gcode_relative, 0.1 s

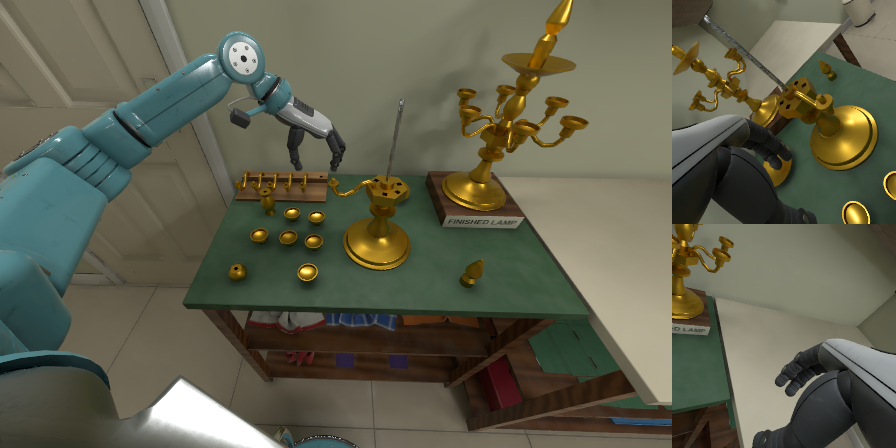R 454 -332 295, 5 12 -99, 91 -41 0, 52, tips 15 13 124, 24 80 125, 6 80 125. L 573 271 193, 9 3 -100, -48 88 -2, 60, tips 15 -10 125, 24 -84 126, 7 -84 125. Base. Camera 171 34 489, 63 30 -72, 43 -90 0

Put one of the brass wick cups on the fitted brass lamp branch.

T1 G91 G1 X0.0 Y0.0 Z0.0 A0.0 B0.0 C0.0 S52.3
T2 G91 G1 X1.5 Y3.8 Z-13.1 A-0.6 B1.5 C3.6 S59.8
